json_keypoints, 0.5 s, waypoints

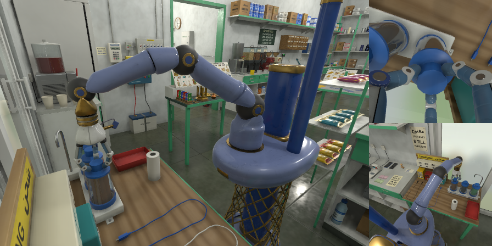R 638 -159 196, 0 0 -100, 20 98 0, 36, tips 0 -24 146, 24 13 146, -23 14 146. Base. Camera 696 449 559, -53 -77 -37, -83 56 1
{"arm": {"points": [638.8, -158.5, 316.3, 632.7, -186.0, 196.4, 643.7, -131.1, 196.3], "thumb": [0.0, -24.1, 145.9], "index": [23.6, 13.0, 146.2], "middle": [-23.2, 14.1, 146.0]}, "base": [0.0, 0.0, 0.000]}

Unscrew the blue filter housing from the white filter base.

{"arm": {"points": [641.9, -157.8, 320.3, 656.8, -171.2, 200.2, 625.2, -144.8, 200.4], "thumb": [0.0, 7.9, 127.0], "index": [-14.5, -10.1, 117.1], "middle": [17.1, -6.4, 116.4]}, "base": [0.0, 0.5, 0.001]}
